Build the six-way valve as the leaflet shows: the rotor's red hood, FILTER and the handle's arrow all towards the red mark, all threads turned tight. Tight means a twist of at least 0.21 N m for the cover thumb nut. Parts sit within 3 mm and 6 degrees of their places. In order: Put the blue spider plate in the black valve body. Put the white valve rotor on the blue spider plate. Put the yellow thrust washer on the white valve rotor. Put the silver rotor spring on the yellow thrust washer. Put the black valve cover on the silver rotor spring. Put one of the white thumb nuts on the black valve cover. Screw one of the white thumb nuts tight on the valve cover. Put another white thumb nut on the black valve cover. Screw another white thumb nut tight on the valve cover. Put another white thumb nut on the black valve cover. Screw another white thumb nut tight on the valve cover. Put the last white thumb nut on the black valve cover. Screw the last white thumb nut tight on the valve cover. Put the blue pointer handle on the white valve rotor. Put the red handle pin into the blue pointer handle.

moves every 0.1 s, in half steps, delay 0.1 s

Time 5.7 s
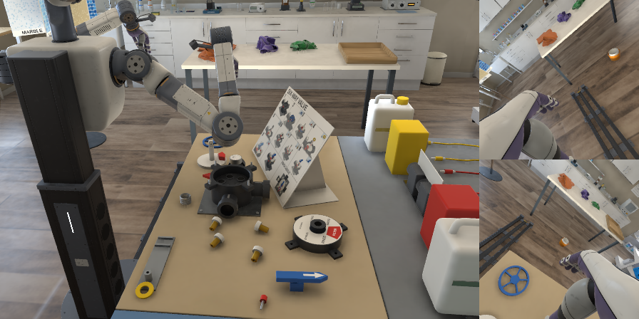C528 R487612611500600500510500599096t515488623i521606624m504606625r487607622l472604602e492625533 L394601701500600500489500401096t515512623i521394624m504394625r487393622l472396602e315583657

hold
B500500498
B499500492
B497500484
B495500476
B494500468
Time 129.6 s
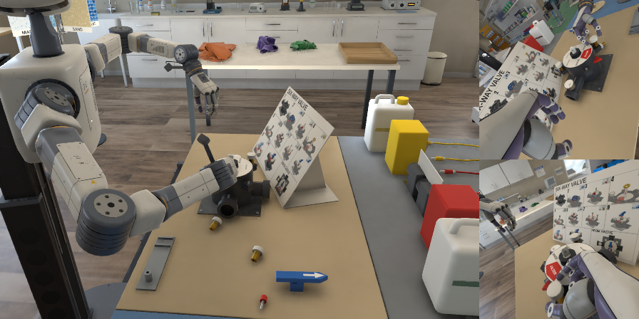C528 R478648507444555562576503565033t515514624i515579625m506545566r490541558l478541554e439610396 L470632593500600500429500570035t515478624i523429625m507428625r490460566l479460559e384576653

Rm500500506l501499504
Rm500499505r500500502l501499504
R501498503492494490500r500500502
R500496504479482473500
R498494508470472461500r500500502
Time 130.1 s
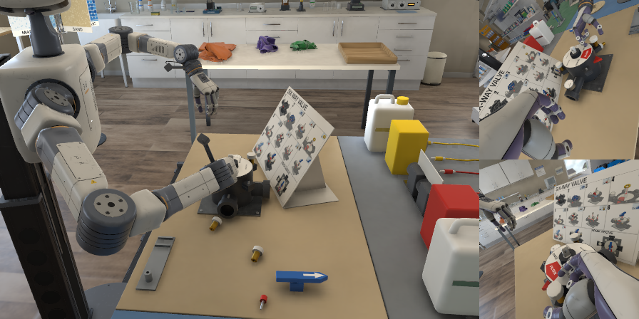C528 R479648507445560559574502567036t515512624i515581626m506544574r490540563l479539559e441608397 L470632593500600500429500570035t515478624i523429625m507428625r490460566l479460559e384576653

R497492510465470456500r500500502
R495492509465470454500
R492492505465472454500
R490494501467472453500
R487494495470472452500
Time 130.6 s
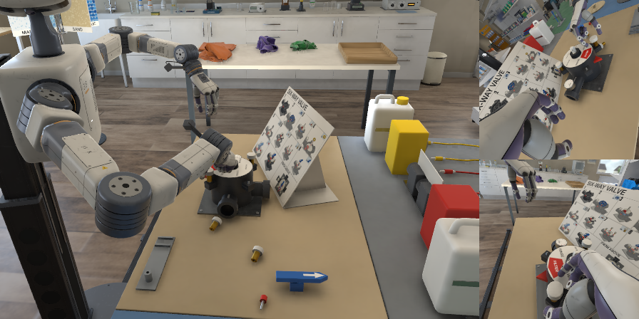C528 R478648507465591523554499584036t515512624i515581626m506544574r490540565l479539559e449602401 L470632593500600500429500570035t515478624i523429625m507428625r490460566l479460559e384576653

R485496491475470452500
R484496488477470452500
R497498477483478462500
R523498458492490479500e480480474
R528502449e473482470
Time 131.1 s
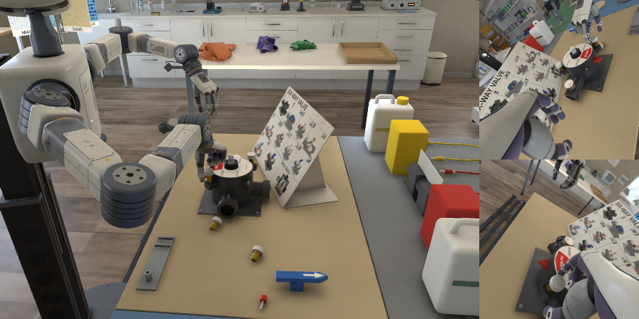C528 R477647503499600500534500594037t515512624i515584626m506544574r490540565l479539559e448597399 L470632593500600500429500570035t515478624i523429625m507428625r490460566l479460559e384576653

R514502457e477486477
R485502477
R461500500
R445500519
R439500536
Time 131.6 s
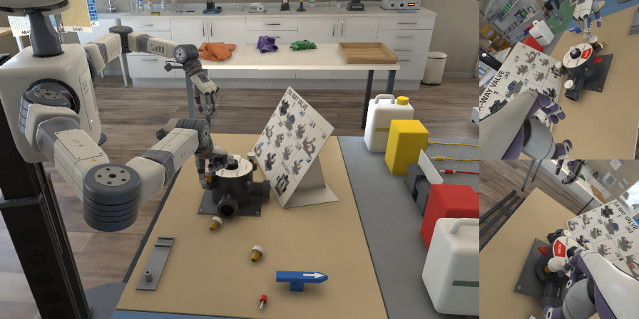C528 R477647496502600500534500594034t515512624i513578625m506544574r490540565l479539559e444596395 L470632593500600500429500570035t515478624i523429625m507428625r490460566l479460559e384576653

R445502546501496503500i502507500
R476502544i501512500
R514502524i500504500
R542500499
R557500478i499499500
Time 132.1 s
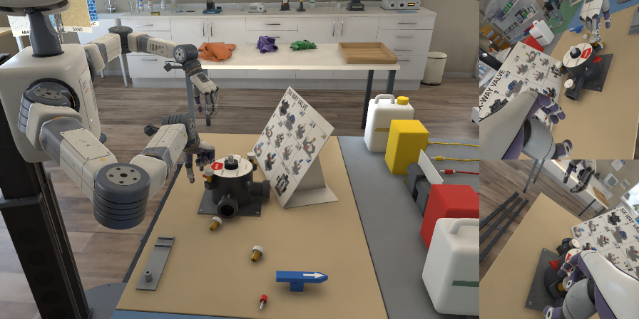C528 R471648504500600499533500594036t515512624i515583625m506544574r490540565l479539559e448598399 L470632594500600500429500570035t515478624i523429625m507428625r490460566l479460559e384576653

R557500466
R547500460i498492500
R520502463i499489500
R487500478i500496500
R459500499i501500500
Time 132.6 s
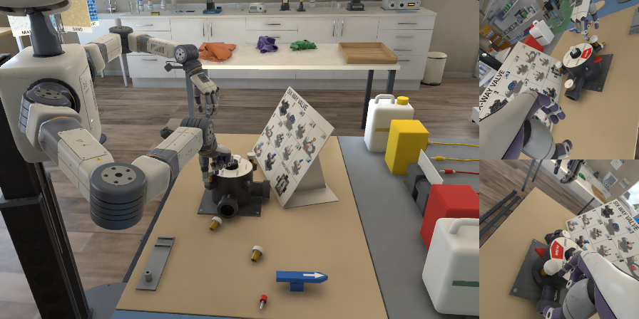C528 R480648496500600500533500594035t515512624i514580625m506544574r490540565l479539559e445596396 L470632593500600500429500570035t515478624i523429625m507428625r490460566l479460559e384576653

R445498519
R440500534i501502500e512504512
R448502544i501509501
R480502542i500513501
R514502524i500504500
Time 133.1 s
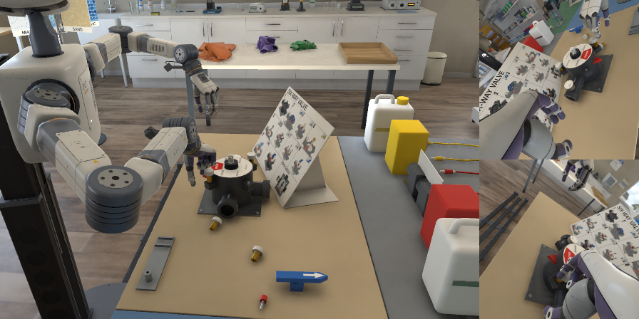C528 R469647501501600500533500594035t515512624i515581625m506544574r490540565l479539559e447598398 L469632593500600500429500570035t515478624i523429625m507428625r490460566l479460559e384576653

R542500499i500499500
R554500479i500498500
R557500466
R548500459i498492500
R521502461i499489500
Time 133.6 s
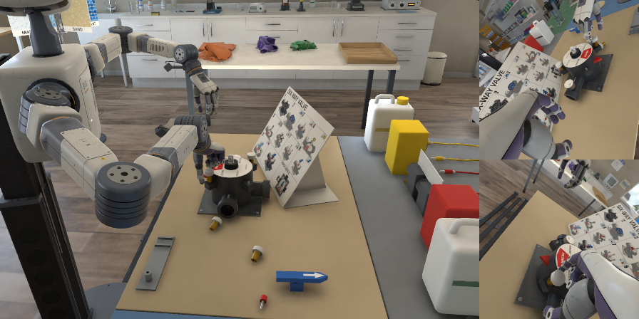C528 R479647500500600500533500595038t515512624i515587625m506544574r490540565l479539559e447597398 L469632593500600500429500570035t515478624i523429625m507428625r490460566l479460559e384576653

R487502478
R458500501i500499500
R444500520i500502500
R438500533
R448500544i501510501
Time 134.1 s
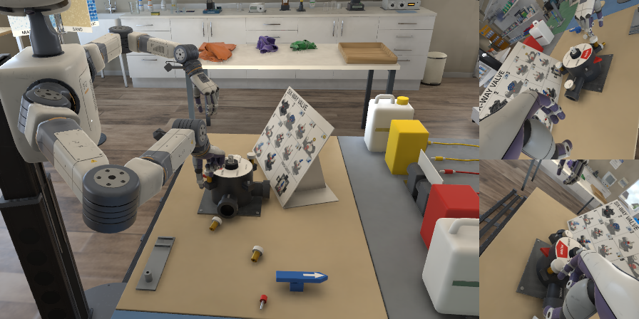C528 R473647497501600500534500594030t515512624i514570624m506543574r490540565l479539559e444597395 L470632592500600500429500570035t515478624i523429625m507428625r490460566l479460559e384576653

R480502542i501513501
R515502523i500504500
R542502499i500499500e511492509
R556500480
R555500465
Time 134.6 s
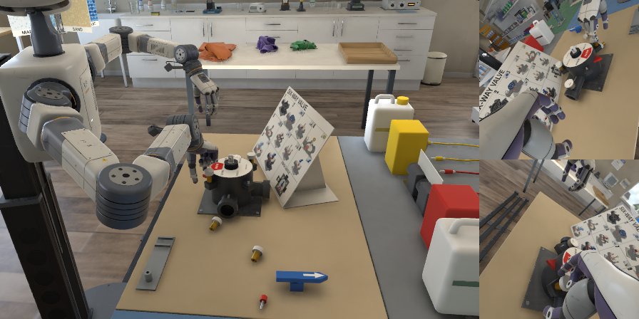C528 R473648503500600500533500595037t515512624i517585626m506544574r490540565l479539559e448597399 L470632593500600500429500570035t515478624i523429625m507428625r490460566l479460559e384576653

R546500458i498492500
R521502461i499489500
R487500478
R459500499i500500499
R444500520i500502500
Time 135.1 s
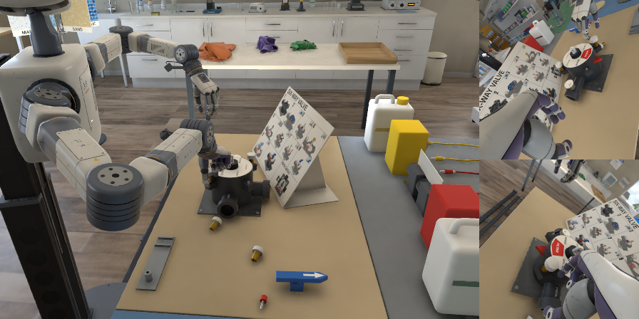C528 R478648495500600500533500594035t515512624i515579625m506544574r490540565l479539559e444596395 L470632593500600500429500570035t515478624i523429625m507428625r490460566l479460559e384576653

R440500534
R448502544i501510501
R480502542i501513501
R515502523i500503500
R542500499i500499500
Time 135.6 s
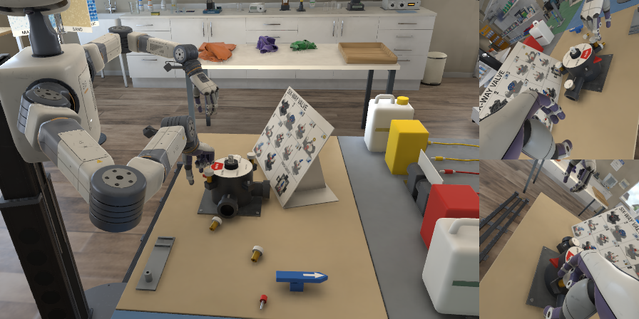C528 R469648503501600500533500594036t515512624i515583625m506544574r490540565l479539559e448599399 L469632593500600500429500570035t515478624i523429625m507428625r490460566l479460559e384576653

R544500489
R526500492
R513500494i498494500
Ri498492500
Ri498490500
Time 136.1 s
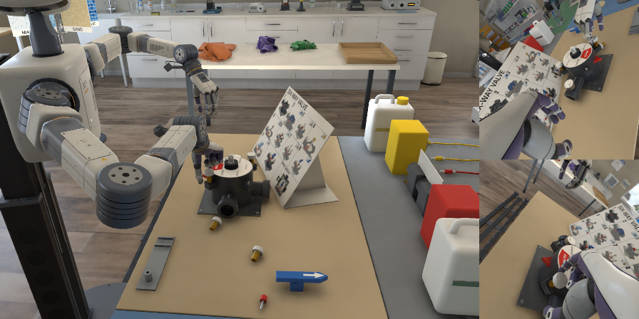C528 R475648503500600500532500595039t515512624i516587625m506544574r490540565l479539559e448598400 L470632593500600500429500570035t515478624i523429625m507428625r490460566l479460559e384576653

Ri498489500
Ri499488500
Ri500487500
Ri500486499
Ri500485499
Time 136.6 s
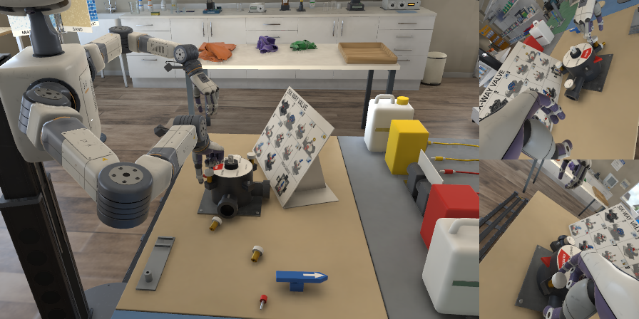C528 R475648503500600500533500595038t515512624i514587625m506544574r490540565l479539559e448598400 L470632593500600500429500570035t515478624i523429625m507428625r490460566l479460559e384576653

Ri501484499
Ri501484499
Ri501483499
R509500485i501482499
R528500468
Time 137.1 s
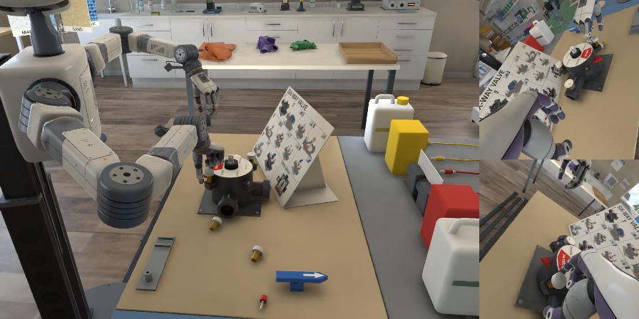C528 R476648503500600500532500595038t515512624i514586625m506544574r490540565l479539559e448598400 L470632593500600500429500570035t515478624i523429625m507428625r490460566l479460559e384576653

R535500456i502481498
R517500459i502481498
R489500475i501496499e482490483
R462500498i499510501e488492488
R448500518i499513502e498498499
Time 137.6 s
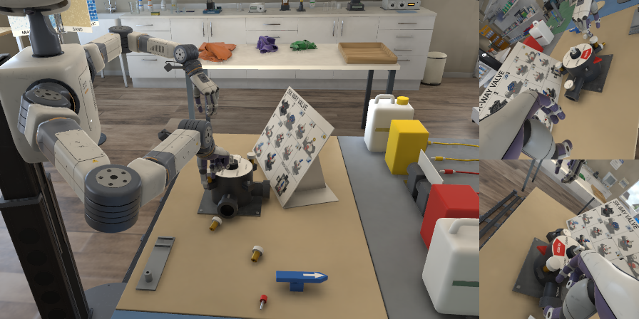C528 R477648496500600500533500594030t515512624i515570624m506544574r490540565l479539559e444596395 L470632593500600500429500570035t515478624i523429625m507428625r490460566l479460559e384576653

R444500532
R451502540i500513501
R479504539i500515501
R511502525i500505500
R538500502i501500500
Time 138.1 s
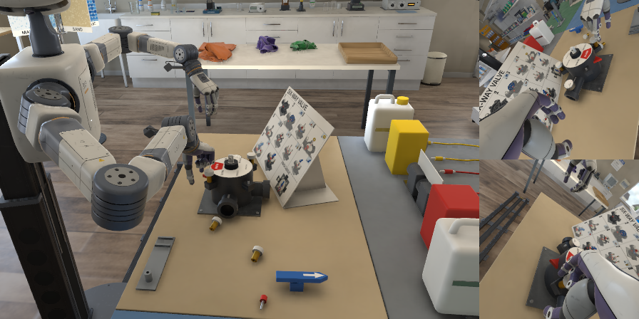C528 R470648503500600500533500594037t515512624i515584625m506544574r490540565l479539559e448598399 L470632593500600500429500570035t515478624i523429625m507428625r490460566l479460559e384576653

R555498481i500497500
R557500466
R549500460i498493500
R522502462i499489500
R491500476
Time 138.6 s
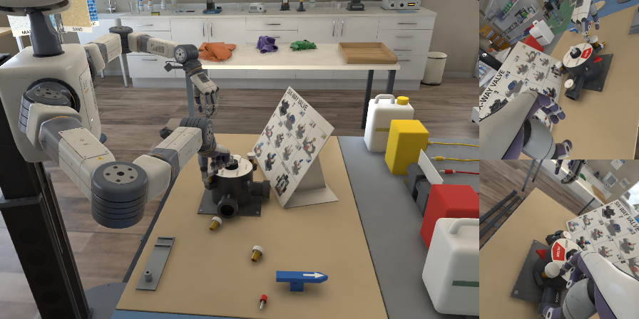C528 R481648497500600500533500594036t515512624i515581625m506544574r490540565l479539559e446596397 L470632593500600500429500570035t515478624i523429625m507428625r490460566l479460559e384576653

R460500497i500499500
R444500516i500501500
R441502533i501502500
R446502545i501509501
R476502541i501513501
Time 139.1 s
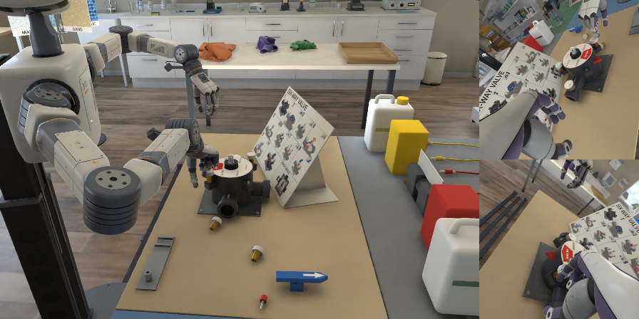C528 R469648500501600500533499594034t515512624i515578625m506544574r490540565l479539559e445598397 L469632592500600500429500570035t515478624i523429625m507428625r490460566l479460559e384576653

R511502525
R540502503i500501500
R555500481i499498500e503486499
R556500468
R548500459i498492500
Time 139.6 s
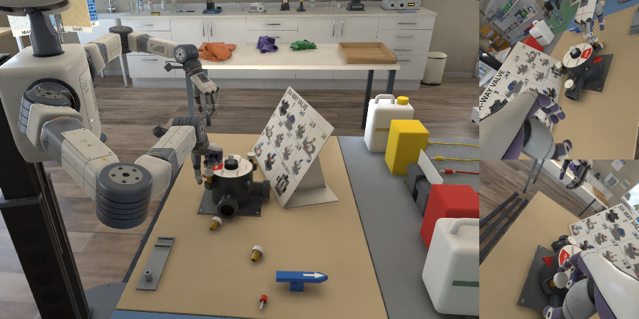C528 R477648501500600500532500595040t515512624i515590625m506544574r490540565l479539559e448597399 L469632593500600500429500570035t515478624i523429625m507428625r490460566l479460559e384576653

R522502462i499489500
R491500476i500494500
R460500497i500499500
R446500517i500502500
R441500533i501503500
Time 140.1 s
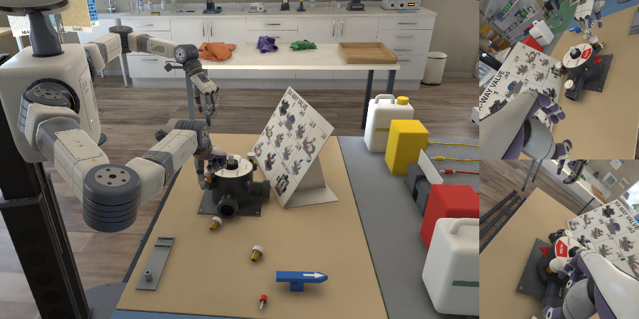C528 R475648496501600500534500594031t515512624i514573625m506543574r490540565l479539559e444596395 L470632593500600500429500570035t515478624i523429625m507428625r490460566l479460559e384576653

R446502545i501509501
R475502543i501514501
R511502525i500505500
R541500501i500501500
R555500481i500498500
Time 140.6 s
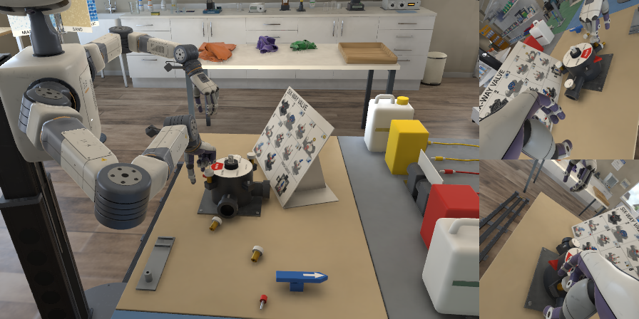C528 R472648503500600500533500594037t515512624i515584625m506544574r490540565l479539559e448598399 L470632593500600500429500570035t515478624i523429625m507428625r490460566l479460559e384576653

R556500468
R549500460i498493500
R523500460i498488500
R491500476
R461500495i500499500
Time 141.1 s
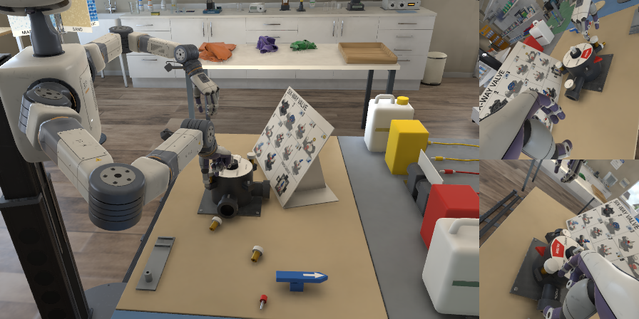C528 R480648495500600500533500594035t515512624i514579625m506544574r490540565l479539559e445596396 L470632593500600500429500570035t515478624i523429625m507428625r490460566l479460559e384576653

R446500517
R441500533i501503500e510506511
R446502545i501509501e521510519
R476502541i501514501e527506525
R510502527i500505500e522504522
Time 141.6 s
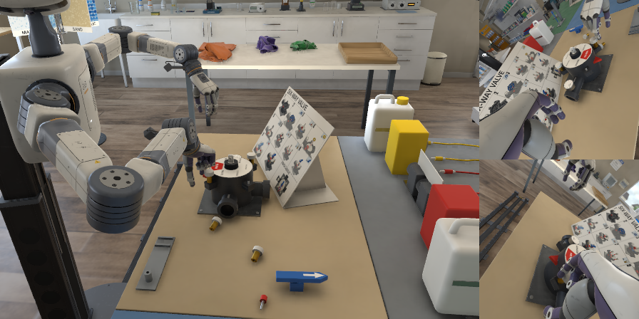C528 R468648502501600500533500594036t515512624i515582626m506544574r490540565l479539559e447598398 L469632593500600500429500570035t515478624i523429625m507428625r490460566l479460559e384576653

R540502503i500499500
R555502481
R556498468
R548500459i498493500
R523502460i499489500
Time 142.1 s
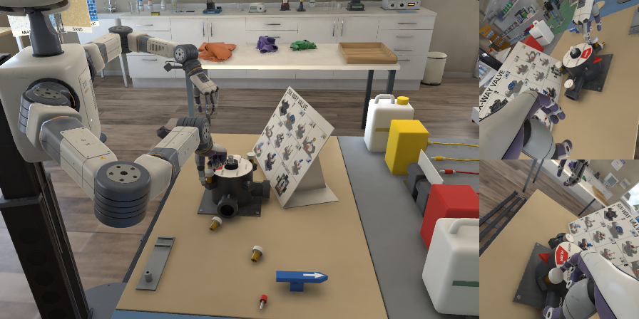C528 R480648499500600500533500594037t515512624i515584626m506544574r490540565l479539559e447597398 L470632593500600500429500570035t515478624i523429625m507428625r490460566l479460559e384576653

R491500476
R460498497i500499500
R445500519i500501500
R441502533i501502500
R446502545i501509500
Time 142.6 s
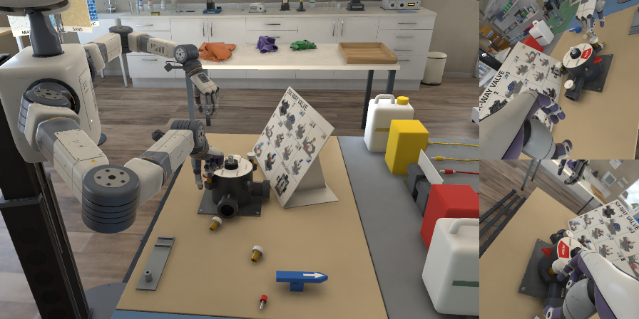C528 R472648497501600500534499594030t515512624i515570625m506543574r490540565l479539559e444597395 L470632592500600500429500570035t515478624i523429625m507428625r490460566l479460559e384576653

R476502541i501514501
R510502527i500505500
R540502503i500500501
R547500488i499498500
R528498489i500498500
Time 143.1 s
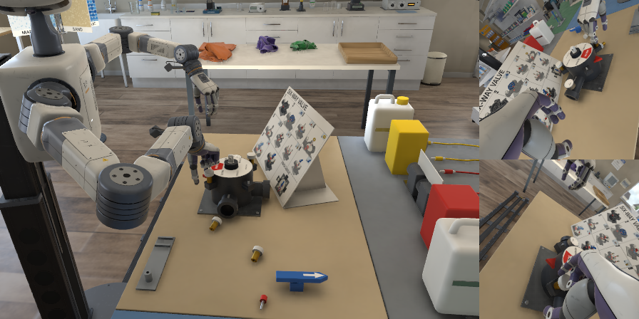C528 R474649503500600500532500595038t515512624i517586626m506544574r490540565l479539559e448598400 L470632593500600500429500570035t515478624i523429625m507428625r490460566l479460559e384576653

Ri498495499
Ri498492499
Ri498491499
R506500494i497490500
R506500494500498500500i497489500
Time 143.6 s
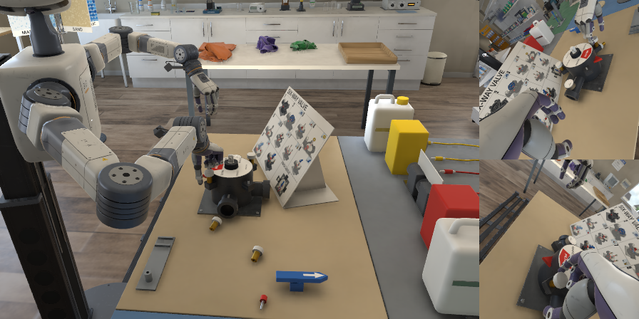C528 R475649503500600500532500595039t515512624i517587625m506544574r490540565l479539559e448598400 L470632593500600500429500570035t515478624i523429625m507428625r490460566l479460559e384576653

R510500503498468499500i497487500
R513502513499436497500i498487499
R512502519501426498500i499487499
R509502517502434501500t500504500i500495500e533500538
R504500514500450500500t500501500i501497500
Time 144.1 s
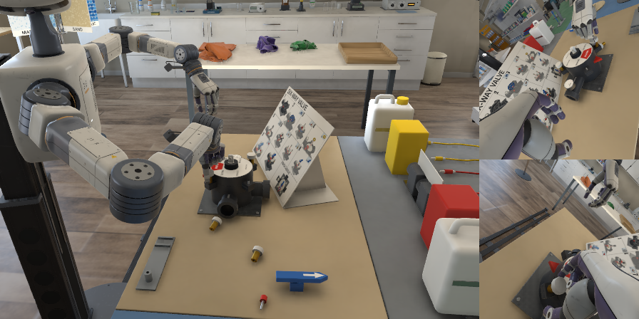C528 R477649506500600500486500599032t515513624i514575625m506543574r490540565l479539559e454599406 L470632593500600500429500570035t515478624i523429625m507428625r490460566l479460559e384576653

R501498510500464500500t501512499i502490499m500500499r500500499l500500499
R500500507500478500500t502523496i504477495m500500497r500500497l500500497
R502500504500488500500t500502500i500498500m500500501r500500501l500500501
R502502501500494500500t499501501i499505501
Rt499504500i500496500m500500501r499500501l500500501
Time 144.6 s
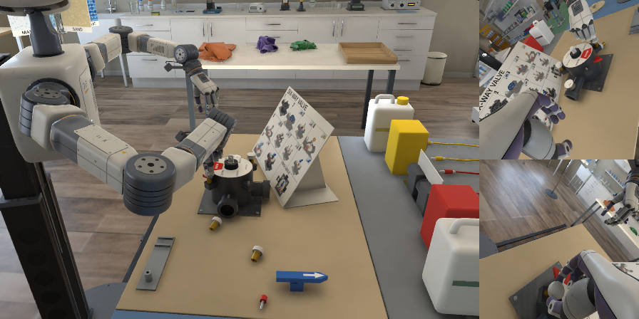C528 R477649508500600500467500594019t515522624i515569625m506543574r491540565l479539559e458599411 L470632593500600500429500570035t515478624i523429625m507428625r490460566l479460559e384576653

R500500500t501520495i502481495m500500497r499500498l500500498
Rt503531489i505469488r500500497l501500497
Rt502522493i503477492m500500497r500500497
Rt502514496i503485496m500500497r500500497l501501497
Rt501512497i502488497m500500497r500500497
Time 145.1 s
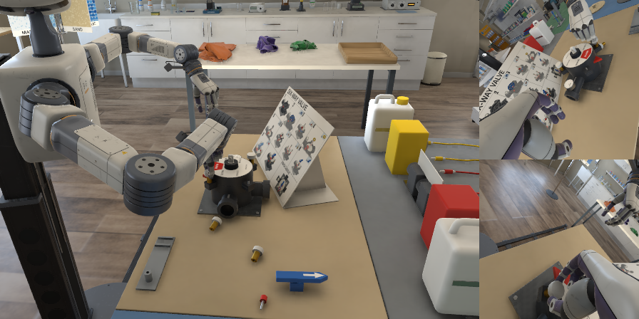C528 R477649508500600500467500594012t515527624i515565624m507543570r490540562l479539556e458599411 L470632593500600500429500570035t515478624i523429625m507428625r490460566l479460559e384576653

Rm500500497r500500497l500500498
Rm500500497r500501497l500500498
hold
Rm500500497r500501498l500501498
hold
Rm500501498r500501498l500501498
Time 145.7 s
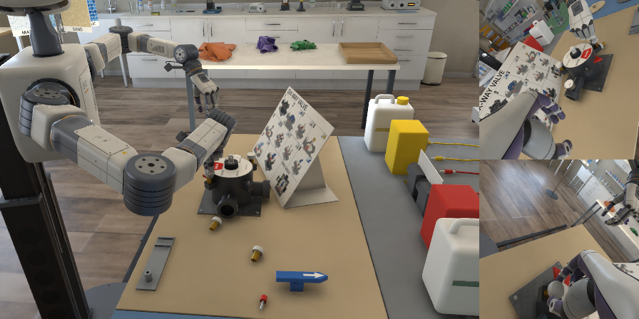C528 R477649508500600500467500594013t515527624i515566625m507543564r490541558l478541552e458599411 L470632593500600500429500570035t515478624i523429625m507428625r490460566l479460559e384576653

hold
hold
Rm500501499r499501499l500501499
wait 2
R500500500500516500500
R500500500500532500500
R500500500500542500500
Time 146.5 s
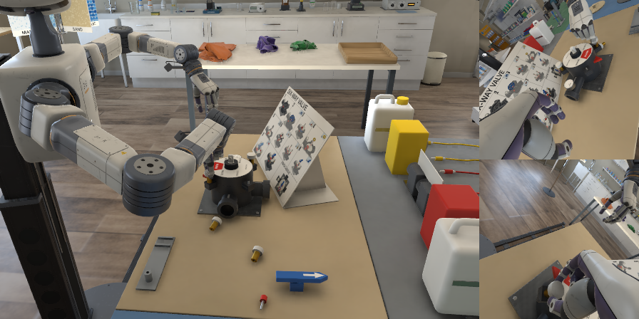C528 R477649508500600500477500597014t514527624i515565625m507545563r490542556l478542551e457599409 L470632593500600500429500570035t515478624i523429625m507428625r490460566l479460559e384576653

R500500500500542500500t503516496i502484495r500501500
R502500501500542500500t505519495i503481494
R502500501500542500500t505522493i503478492
R502500501500544500500t506526492i503476491
R501500498500542500500t507529489i504474489
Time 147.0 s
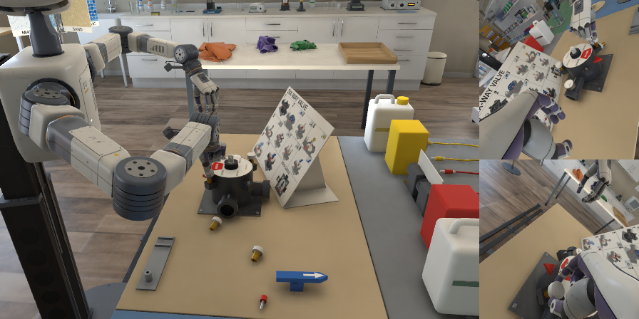C528 R477649508500600500514500599013t512527624i515564624m507545563r490543556l478542551e454598405 L470632593500600500429500570035t515478624i523429625m507428625r490460566l479460559e384576653

R501500498500542500500t507530489i505473489
R503500499500542500500
R500500500500544500500i503472488e500502500
R501500498500542500500t511529489
R501500498500532500500
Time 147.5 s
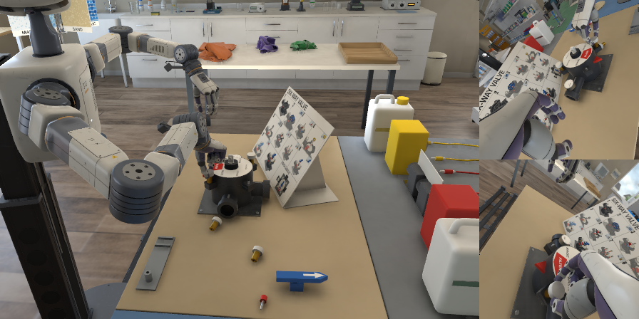C528 R477649508500600500549500587012t509528623i519564625m507545563r490543556l478542551e453599405 L470632593500600500429500570035t515478624i523429625m507428625r490460566l479460559e384576653

R500500500500522500500
R500500500500516500500t514529489
R500500500500514500500
R500500500499514502500t516530489
R500500500499516502500
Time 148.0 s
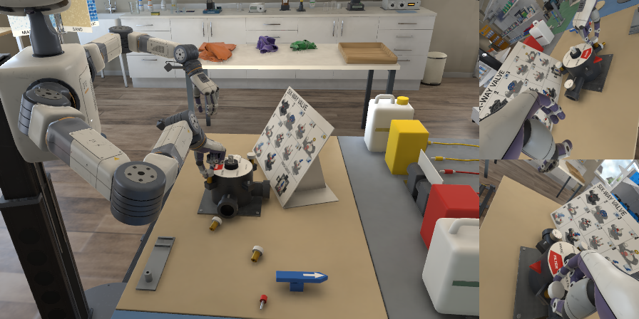C528 R477649508500600500562500579012t509528623i520564625m507545563r490543556l478542551e453601406 L470632593500600500429500570035t515478624i523429625m507428625r490460566l479460559e384576653

R500500500498516499500
R500500500498514499500t517530488
R500500500500514500500
R500500500500516500500
R498500499500516500500t518530488
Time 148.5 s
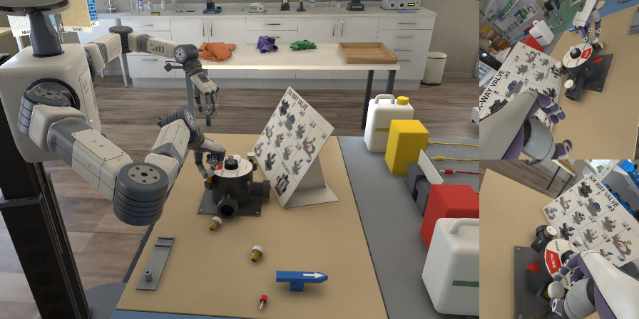C528 R477649508501600500571500571012t510528623i520564625m507545563r490543556l478542551e454603407 L470632593500600500429500570035t515478624i523429625m507428625r490460566l479460559e384576653

R500500500500516500500
R500500500499516502500t519530487
R500500500499516502500
R500500500500516500500
R497500501500516500500
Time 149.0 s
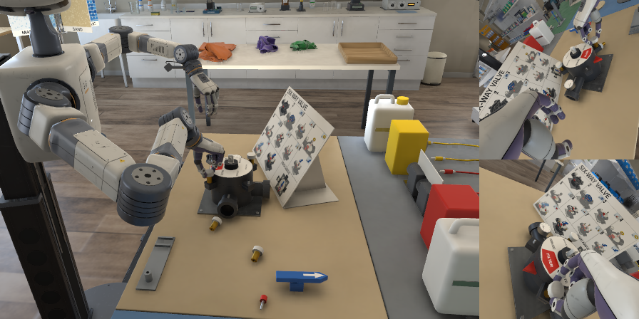C528 R478649508500600500579500561012t511528623i520564625m507545563r490543556l478542551e455604409 L470632593500600500429500570035t515478624i523429625m507428625r490460566l479460559e384576653

R497500501500516500500
R500500500500496500500
hold
hold
Rt518531487
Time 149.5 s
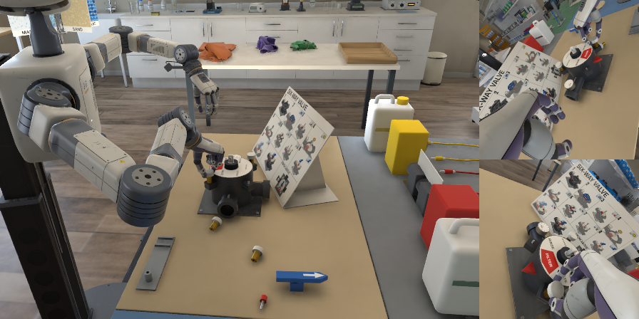C528 R478649508500600500579500561012t512528623i520564625m507545563r490543556l478542551e455604409 L470632593500600500429500570035t515478624i523429625m507428625r490460566l479460559e384576653

hold
Rt512520494i499481493
Rt503505499i499495499 L500500500
Rt500499500i500501500
Rt501497500i501504500
Rt502492500i501507500m500500501r500500501l500500501
Rt503490500i499511500m500499505r500498504l500498504
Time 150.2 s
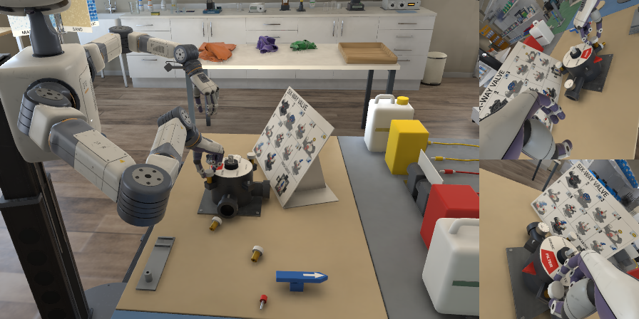C528 R478649508500600500579500561018t512524624i520568625m507545563r490543556l478542551e455604409 L470632593500600500429500570035t515478624i523429625m507428625r490460566l479460559e384576653

Rt503493500i497507500m500498507r500499503l500499503
Rt502498500i496503500m500498508r500498506l501499504
R500496500t501501501i497500500m500500506r500500504
R500482500i498500500m500500504r500500504l501498504
R500468500r500500502
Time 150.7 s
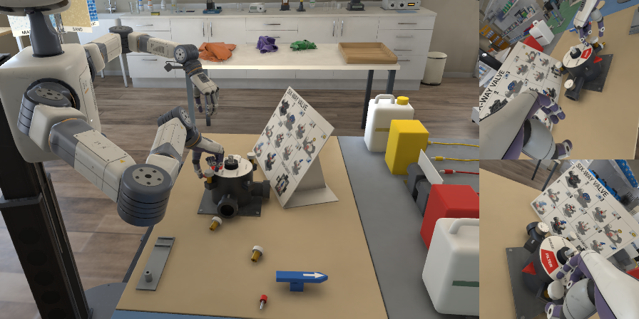C528 R478648508500600500580500560027t515518624i516575625m507543573r490541563l478540556e455604409 L470632593500600500429500570035t515478624i523429625m507428625r490460566l479460559e384576653

R500464500m500500502r500500502l501499503
R500472500r500500502
R500484500r500500502
Rr500499501l500500501
hold
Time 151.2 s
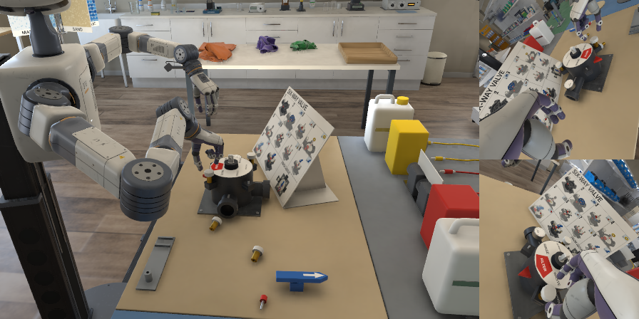C528 R478642508500600500580500560026t515518625i515575625m507543575r490541566l479539559e456601409 L470632593500600500429500570035t515478624i523429625m507428625r490460566l479460559e384576653

hold
R502498492498512499500t500499500i499501500
R506494482497524498500
R507490472497542498500i500501500
R508490463494554499500
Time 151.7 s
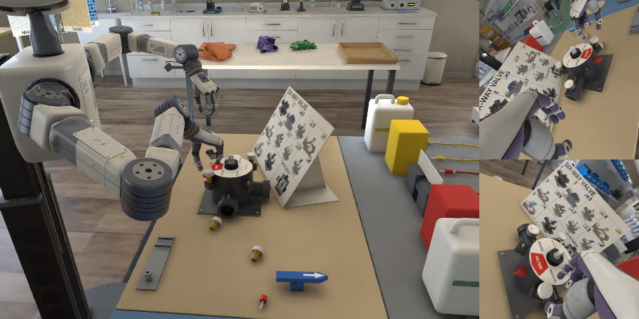C528 R479641504501600498588500547027t515518625i515576625m507543575r490540566l479539560e457602410 L470632593500600500429500570035t515478624i523429625m507428625r490460566l479460559e384576653

R510492455491566499500e518498525
R514498453489570498500e521498527
R514512453489568498500
R512532456490564501500e514508524
R512560460492558502500e508512521
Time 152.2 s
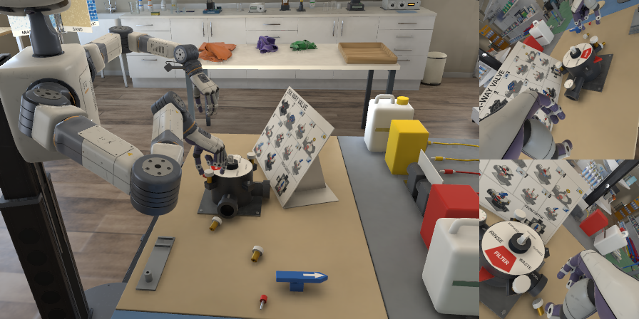C528 R481642493499600491600501491028t515517625i515576625m507543575r490540566l479539560e460603416 L470632593500600500429500570035t515478624i523429625m507428625r490460566l479460559e384576653

R511584465493550500500e500528516
R509598468493544500500e494544515
R507596472495538501500e490544513
R506574482496524502500
R502550492497512501500
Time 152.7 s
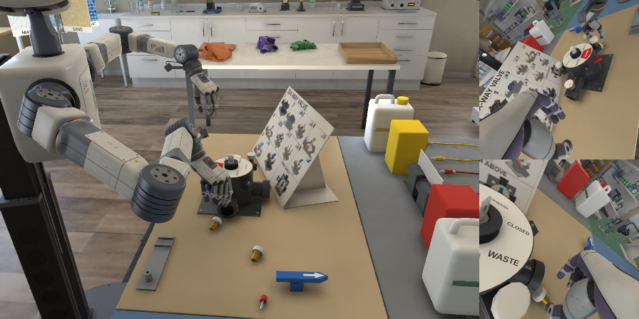C528 R484664485493599488590500456028t515517625i515576625m507543575r490540566l479539560e459611419 L470632593500600500429500570035t515478624i523429625m507428625r490460566l479460559e384576653

R499524497
R498508499
hold
hold
R500514500
R499528502
